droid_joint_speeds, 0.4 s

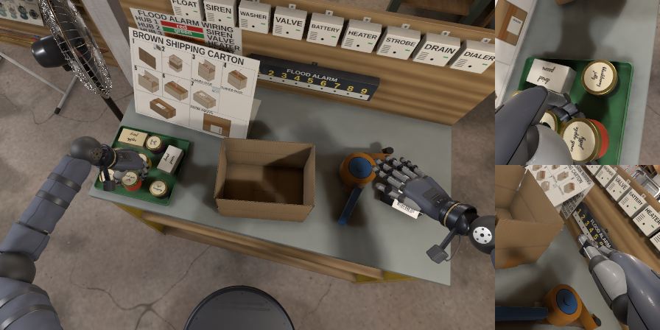R joints 21 99 -35 112 122 -29 -38, 474 -388 231, 18 13 -97, 80 56 22, 27, tips 55 104 74, 26 141 100, 4 151 106, -17 144 98, -40 123 85. L joints 50 50 -53 76 76 -74 -40, 552 353 61, -19 28 -94, -52 79 34, 48, tips 15 -13 125, 24 -77 126, 6 -75 125, -10 -40 60, -21 -40 54. Torso joints 797. Base. Camera 242 -37 992, 37 3 -93, 5 -100 -1

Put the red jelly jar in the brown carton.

[0.00, -0.01, 0.01, 0.00, -0.01, 0.00, 0.01, 0.72, 0.000, 0.000, 0.000, 0.000, 0.000, 0.000, 0.000, 0.000, 0.000, 0.000, 0.000, 0.000, 0.000, 0.000, 0.000, 0.30, -0.15, 0.02, 0.30, -0.02, -0.40, 0.30, 0.65, 0.000, 0.000, 0.000, 0.000, 0.000, 0.000, 0.000, 0.000, 0.000, 0.000, -0.002, -0.004, -0.001, -0.002, -0.003, 0.000, 0.000, 0.000, 0.000]
